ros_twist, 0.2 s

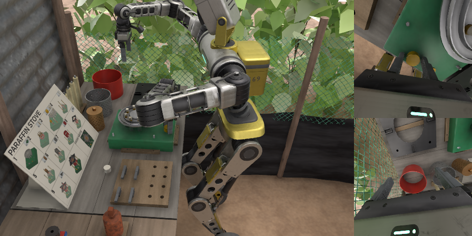R 423 -363 236, 0 0 -100, 19 98 0, 110. L 261 20 62, 0 0 -100, 22 -98 0, 46. Base. Camera 363 1114 947, -10 -79 -60, -99 13 0

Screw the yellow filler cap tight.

right_twist: {linear: {x: 0.000, y: 0.000, z: 0.000}, angular: {x: 0.00, y: 0.00, z: 0.00}}
right_gripper: {position: 0.110}
left_twist: {linear: {x: 0.002, y: 0.001, z: 0.000}, angular: {x: 0.00, y: 0.00, z: 0.02}}
left_gripper: {position: 0.028}
cmd_vel: {linear: {x: 0.000, y: 0.000}, angular: {z: 0.00}}
